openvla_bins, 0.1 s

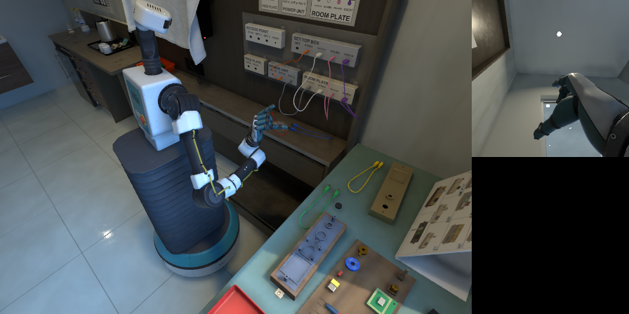R 163 -151 979, 83 -18 -53, -52 -58 -63, 72, tips 15 -12 123, 16 106 124, 6 43 74, -10 40 66, -21 39 59. Base. Camera 1643, -7 -73 -68

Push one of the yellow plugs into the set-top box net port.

128 128 128 128 128 128 190 128 128 128 128 128 128 128 128 128 128 128 128 128 128 128 129 115 128
